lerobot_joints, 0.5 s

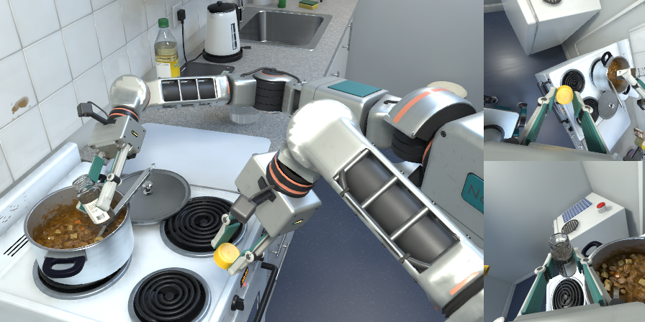R joints 87 66 -75 66 -60 74 -60, 706 -453 228, 54 73 -42, 62 -68 -39, 41. L joints 110 -4 -77 75 -122 101 61, 548 -168 282, 33 -32 -89, 12 -92 37, 37. Torso joints 290. Camera 756 296 807, -36 -74 -57, -90 44 0
{"right_j1.pos": 86.6, "right_j2.pos": 65.7, "right_j3.pos": -75.0, "right_j4.pos": 65.5, "right_j5.pos": -60.5, "right_j6.pos": 74.0, "right_j7.pos": -60.0, "right_grip.pos": 29, "left_j1.pos": 110.5, "left_j2.pos": -4.1, "left_j3.pos": -77.5, "left_j4.pos": 74.7, "left_j5.pos": -121.7, "left_j6.pos": 100.8, "left_j7.pos": 61.4, "left_grip.pos": 26, "t1.pos": 289.8}

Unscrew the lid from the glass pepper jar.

{"right_j1.pos": 86.9, "right_j2.pos": 64.0, "right_j3.pos": -75.7, "right_j4.pos": 60.0, "right_j5.pos": -59.9, "right_j6.pos": 76.8, "right_j7.pos": -54.8, "right_grip.pos": 22, "left_j1.pos": 112.9, "left_j2.pos": -3.0, "left_j3.pos": -80.4, "left_j4.pos": 74.1, "left_j5.pos": -116.6, "left_j6.pos": 97.6, "left_j7.pos": 20.5, "left_grip.pos": 0, "t1.pos": 289.0}
